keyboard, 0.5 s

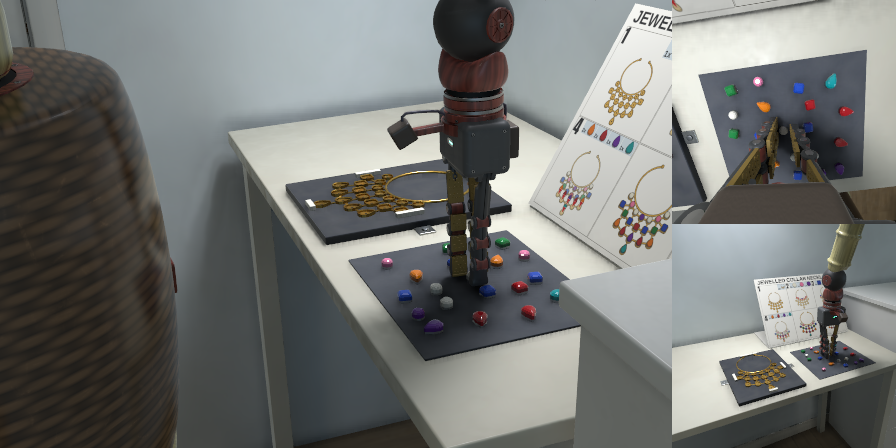R 134 440 892, 1 100 0, 20 0 -98, 19. Camera 1246, -2 39 92, 100 6 0

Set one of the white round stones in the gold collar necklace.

> x19
